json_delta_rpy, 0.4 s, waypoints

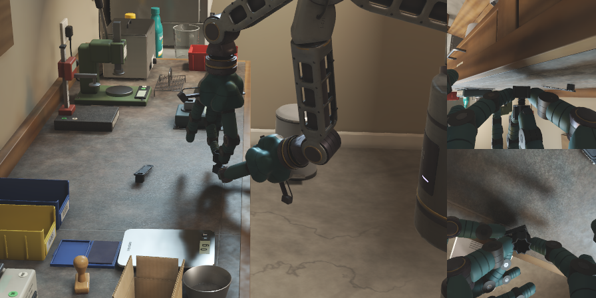R 716 -108 91, 0 -1 -100, 44 -90 1, 26, tips 0 -29 231, 37 133 229, 0 25 234, -37 124 232. L 680 -71 44, 62 -60 -51, 70 71 1, 19, tips 0 25 231, 37 -123 232, 0 -22 234, -37 -124 233. Camera 656 1803 910, 2 -92 -39, -100 -3 2

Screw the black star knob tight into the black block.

{"right": {"position": {"x": 0.3, "y": 1.4, "z": -2.3}, "rotation": {"roll": 0.3, "pitch": -0.3, "yaw": -42.6}, "grip": 0.05, "thumb": {"thumb_x": 0.0, "thumb_y": 7.6, "thumb_z": -2.6}, "index": {"index_x": 0.0, "index_y": -0.4, "index_z": 0.2}, "middle": {"middle_x": 0.0, "middle_y": -13.1, "middle_z": -4.2}, "ring": {"ring_x": 0.0, "ring_y": -0.2, "ring_z": 0.1}}, "left": {"position": {"x": 0.5, "y": -1.0, "z": 0.2}, "grip": 0.02, "thumb": {"thumb_x": 0.0, "thumb_y": -16.5, "thumb_z": -6.5}, "index": {"index_x": 0.0, "index_y": -1.1, "index_z": 0.0}, "middle": {"middle_x": 0.0, "middle_y": 26.0, "middle_z": -10.9}, "ring": {"ring_x": 0.0, "ring_y": 0.6, "ring_z": 0.2}}}
